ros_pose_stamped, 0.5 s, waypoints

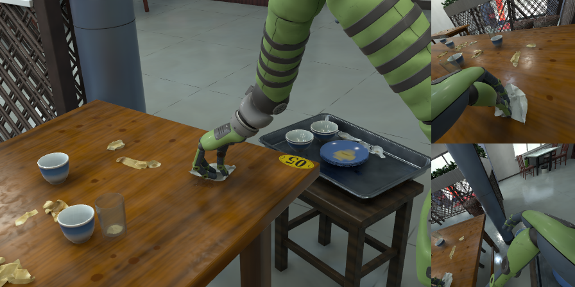R 597 -265 1029, 20 72 -66, 94 -34 -8, 118, tips 15 -28 141, 23 110 144, 6 110 144. L 620 188 767, 19 -21 -96, -73 -69 0, 12, tips 15 -27 146, 23 -54 144, 6 -54 143. Camera -35 1042 1407, 54 -70 -47, -81 -59 -5
right_pose: {position: {x: 0.5969, y: -0.2647, z: 1.0286}, orientation: {x: -0.756, y: -0.509, z: -0.315, w: 0.267}}
right_gripper: {position: 0.1181}
right_thumb: {thumb_x: 0.0151, thumb_y: -0.0277, thumb_z: 0.1408}
right_index: {index_x: 0.0232, index_y: 0.1102, index_z: 0.1438}
right_middle: {middle_x: 0.0062, middle_y: 0.1104, middle_z: 0.1438}
left_pose: {position: {x: 0.6199, y: 0.1876, z: 0.7672}, orientation: {x: 0.910, y: -0.391, z: 0.128, w: 0.058}}
left_gripper: {position: 0.0118}
left_thumb: {thumb_x: 0.0150, thumb_y: -0.0273, thumb_z: 0.1464}
left_index: {index_x: 0.0228, index_y: -0.0538, index_z: 0.1438}
left_middle: {middle_x: 0.0060, middle_y: -0.0544, middle_z: 0.1433}

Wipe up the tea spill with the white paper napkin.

right_pose: {position: {x: 0.5969, y: -0.2647, z: 1.0287}, orientation: {x: -0.755, y: -0.509, z: -0.315, w: 0.266}}
left_pose: {position: {x: 0.6386, y: 0.2389, z: 0.7659}, orientation: {x: 0.910, y: -0.391, z: 0.129, w: 0.058}}
left_gripper: {position: 0.0114}
left_thumb: {thumb_x: 0.0154, thumb_y: -0.0277, thumb_z: 0.1464}
left_index: {index_x: 0.0229, index_y: -0.0540, index_z: 0.1439}
left_middle: {middle_x: 0.0067, middle_y: -0.0547, middle_z: 0.1434}
